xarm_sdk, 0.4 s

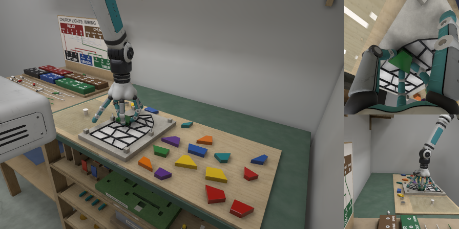R 536 138 50, 0 0 -100, -22 -98 0, 47, tips 0 -32 146, 105 -34 136, 19 25 146, -18 25 146, -105 -34 136. Base. Camera 20 -423 438, 75 49 -44, 57 -82 5
arm.set_servo_cartesian([535.5, 137.7, 50.0, 180.0, -0.1, -12.7])
arm.set_gripper_position(252)
arm.move_thumb(0.0, -31.5, 146.1)
arm.move_index(104.9, -33.6, 136.1)
arm.move_middle(18.6, 25.4, 146.4)
arm.move_ring(-18.2, 25.4, 146.0)
arm.move_little(-105.0, -34.2, 135.9)
base.move(0.0, 0.0, 0.0)

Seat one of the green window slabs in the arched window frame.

arm.set_servo_cartesian([535.0, 137.2, 48.0, 180.0, -0.1, -12.6])
arm.set_gripper_position(237)
arm.move_thumb(0.0, -31.2, 145.4)
arm.move_index(105.2, -33.6, 135.6)
arm.move_middle(16.7, 24.0, 146.0)
arm.move_ring(-17.6, 25.1, 145.9)
arm.move_little(-104.9, -34.3, 136.0)
